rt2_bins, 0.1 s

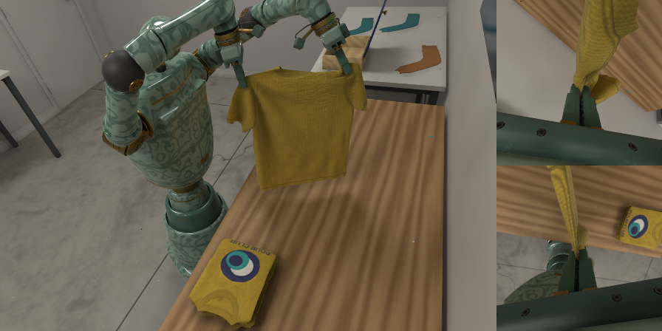R 404 -45 490, 17 -1 -99, 40 -91 7, 2. L 672 80 494, 51 -9 -85, -34 89 -29, 2. Base. Camera 823 -807 947, -38 64 -66, 91 40 -13

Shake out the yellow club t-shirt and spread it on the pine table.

0 128 132 127 127 129 123 255 130 125 128 131 125 122 255 128 128 128
